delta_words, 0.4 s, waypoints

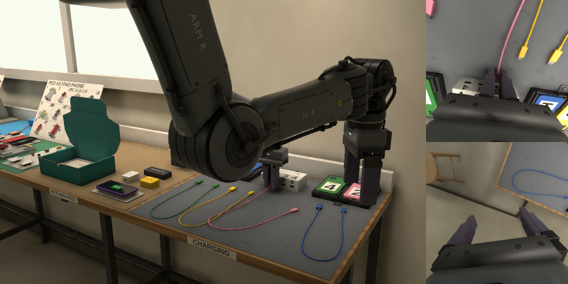R 274 312 720, 0 100 0, 4 0 100, 94. L 172 500 1194, 0 100 0, -82 0 57, 15. Base. Camera 526, -1 29 96, 100 3 0

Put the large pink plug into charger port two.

R right 0 L right 16 up 8 away 27 tipaway 2 tipright 1 close 15 B500500500
